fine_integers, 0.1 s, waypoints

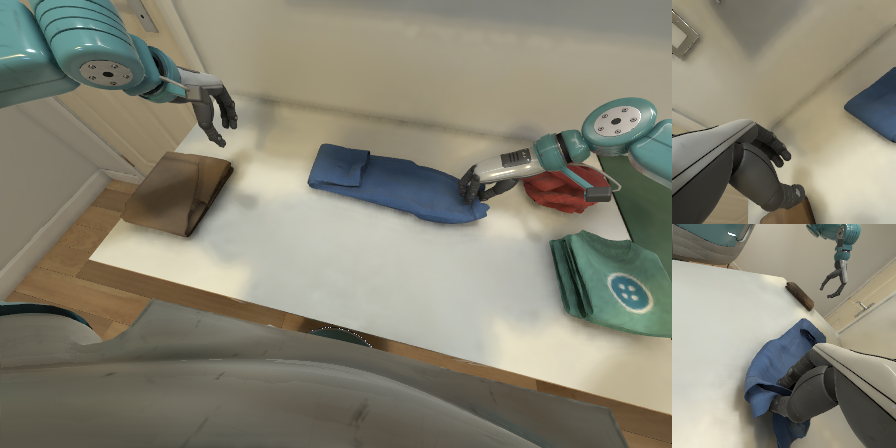R 522 -223 35, 0 2 -100, 1 100 2, 0, tips 14 35 125, 21 50 126, 4 50 125. L 499 309 143, 0 0 -100, -100 -9 0, 37, tips 15 -21 124, 21 -72 125, 4 -73 125. Base. Head 12 62. Camera 178 13 452, 46 10 -88, 21 -98 0
52231,-22285,3489,94,31398,383,0,1421,3508,12489,2126,5021,12563,429,4973,12520,49898,30942,14266,23187,-21161,-39,3713,1543,-2057,12423,2109,-7239,12521,429,-7301,12487,0,0,0,2102,10824

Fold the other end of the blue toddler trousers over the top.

52202,-21677,5020,62,31402,762,0,1983,7136,10789,1825,2622,11263,467,3898,11891,49902,30941,14253,23187,-21160,-40,3771,1515,-1978,12426,2112,-7225,12521,426,-7362,12548,14,39,-1,2050,10738
